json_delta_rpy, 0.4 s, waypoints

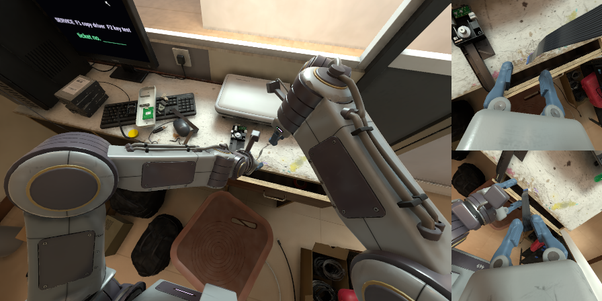R 463 -67 988, 5 7 -100, 82 -58 0, 14. L 452 -27 843, 52 -36 -78, -57 -82 0, 44. Base. Camera 222 15 1326, 45 11 -89, 24 -97 0

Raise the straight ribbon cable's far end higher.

{"right": {"position": {"x": 0.3, "y": -0.1, "z": 0.0}, "grip": 0.00}, "left": {"position": {"x": 21.1, "y": -15.9, "z": -8.3}, "rotation": {"roll": 0.0, "pitch": -0.1, "yaw": 0.0}}, "base": {"forward": 0.0, "left": 0.1, "turn_left": 0.0}}
